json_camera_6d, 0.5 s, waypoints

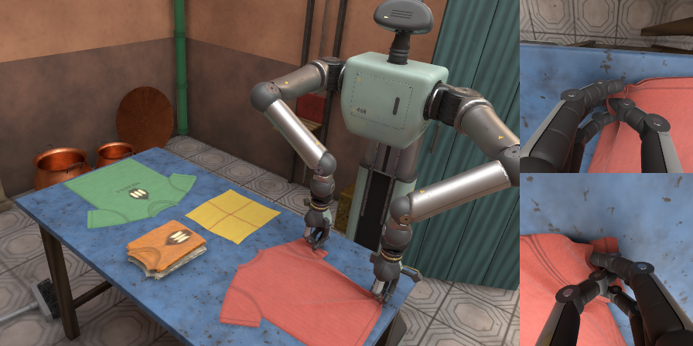R 186 241 1435, -6 87 48, 90 -16 40, 0, tips 0 5 141, 23 -9 141, 0 14 149, -23 -9 140. L 359 363 1241, -6 87 49, -64 34 -69, 0, tips 0 11 144, 23 11 140, 0 -6 148, -23 10 141. Base. Camera 1716, 6 -87 -48
{"right": {"position": [0.186, 0.241, 1.435], "rotation": [-0.425, -0.459, 0.780, 0.903, -0.161, 0.398], "gripper": 0.000, "thumb": [0.000, 0.005, 0.141], "index": [0.023, -0.009, 0.141], "middle": [0.000, 0.014, 0.149], "ring": [-0.023, -0.009, 0.140]}, "left": {"position": [0.359, 0.363, 1.241], "rotation": [0.768, 0.348, -0.537, -0.637, 0.343, -0.690], "gripper": 0.000, "thumb": [0.000, 0.011, 0.144], "index": [0.023, 0.011, 0.140], "middle": [0.000, -0.006, 0.148], "ring": [-0.023, 0.010, 0.141]}, "base": [0.000, 0.000, 0.000]}

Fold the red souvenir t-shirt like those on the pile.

{"right": {"position": [0.194, 0.225, 1.435], "rotation": [-0.427, -0.458, 0.780, 0.903, -0.162, 0.399], "gripper": 0.000, "thumb": [0.000, 0.022, 0.130], "index": [0.023, -0.009, 0.141], "middle": [0.000, -0.010, 0.139], "ring": [-0.023, -0.010, 0.140]}, "left": {"position": [0.368, 0.348, 1.243], "rotation": [0.769, 0.348, -0.537, -0.637, 0.345, -0.689], "gripper": 0.000, "thumb": [0.000, -0.012, 0.131], "index": [0.023, 0.013, 0.139], "middle": [0.000, 0.013, 0.139], "ring": [-0.023, 0.013, 0.140]}, "base": [0.000, 0.000, 0.000]}
